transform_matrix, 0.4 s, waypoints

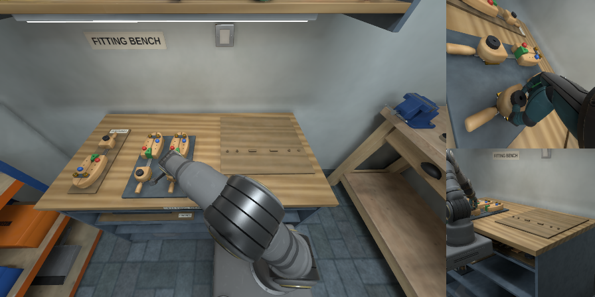R 369 375 55, -2 1 -100, 87 49 -1, 14, tips 13 21 91, 14 56 92, 5 37 53. Base. Head 0 49. Camera 17 159 625, 65 0 -76, 0 -100 0
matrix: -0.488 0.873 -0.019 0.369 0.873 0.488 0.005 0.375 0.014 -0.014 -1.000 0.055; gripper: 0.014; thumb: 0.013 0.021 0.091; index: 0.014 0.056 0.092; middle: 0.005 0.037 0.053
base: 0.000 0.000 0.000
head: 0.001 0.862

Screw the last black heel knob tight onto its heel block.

matrix: 0.338 0.941 -0.005 0.367 0.941 -0.338 0.000 0.376 -0.001 -0.005 -1.000 0.055; gripper: 0.000; thumb: 0.015 0.028 0.088; index: 0.016 0.048 0.089; middle: 0.005 0.038 0.053
